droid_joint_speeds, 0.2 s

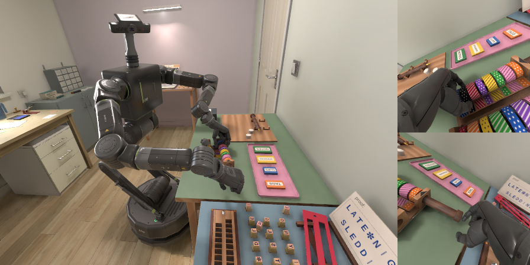R joints 58 45 -50 65 87 -58 -15, 602 -301 37, -11 24 -96, 91 42 0, 18, tips 15 24 124, 15 70 125, 7 43 74, -10 40 66, -21 39 59. L joints 83 14 -101 98 38 -85 121, 501 -22 41, 9 -19 -98, -91 -41 0, 24, tips 14 -20 124, 15 -72 126, 6 -45 62, -10 -43 56, -22 -42 51. Torso joints 262. Base. Camera 699 -814 547, -34 82 -46, 93 35 -6

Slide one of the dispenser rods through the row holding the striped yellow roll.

[-0.05, 0.05, -0.04, 0.30, -0.13, 0.04, 0.30, 0.81, 0.000, 0.000, 0.000, 0.000, 0.000, 0.000, 0.000, 0.000, 0.000, 0.000, 0.000, 0.000, 0.000, 0.000, 0.000, 0.00, 0.00, 0.00, 0.00, 0.00, 0.00, 0.00, 0.91, 0.000, 0.000, 0.000, 0.000, 0.000, 0.000, 0.000, 0.000, 0.000, 0.000, 0.000, 0.000, 0.000, 0.000, 0.000, 0.000, 0.000, 0.000, 0.00]
